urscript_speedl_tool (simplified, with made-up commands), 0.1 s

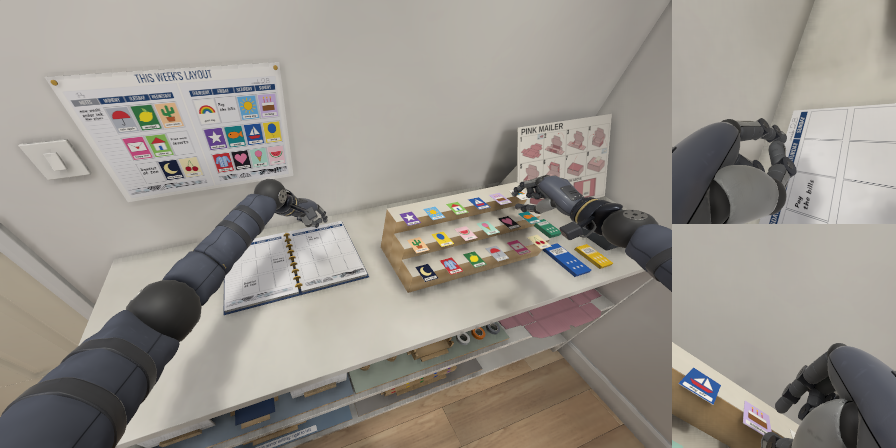R 482 418 559, -19 74 64, -22 -67 71, 9, tips 15 29 124, 16 64 125, 6 44 75, -10 40 66, -22 39 60. L -80 548 578, 1 100 2, -54 3 -84, 0, tips 33 -78 95, 29 -110 122, 6 -41 64, -10 -37 59, -22 -38 54. Base. Head -9 42. Camera 606, 0 67 74, 100 0 0

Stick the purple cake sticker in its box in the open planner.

right: speedl(in_tool([-0.004, -0.006, 0.008, 0.00, 0.00, 0.00]), a=5)
right: rq_move(230)
right: set_thumb([0.000, 0.000, 0.000])
right: set_index([0.000, 0.000, 0.000])
right: set_middle([0.000, 0.000, 0.000])
right: set_ring([0.000, 0.000, 0.000])
right: set_little([0.000, 0.000, 0.000])
left: speedl(in_tool([0.001, -0.016, 0.016, 0.00, 0.00, 0.00]), a=5)
left: rq_move(255)
left: set_thumb([0.000, 0.000, 0.000])
left: set_index([0.000, 0.000, 0.000])
left: set_middle([0.000, 0.000, 0.000])
left: set_ring([0.000, 0.000, 0.000])
left: set_little([0.000, 0.000, 0.000])
set_base([0.000, 0.000, 0.00])
set_head([0.00, 0.00])
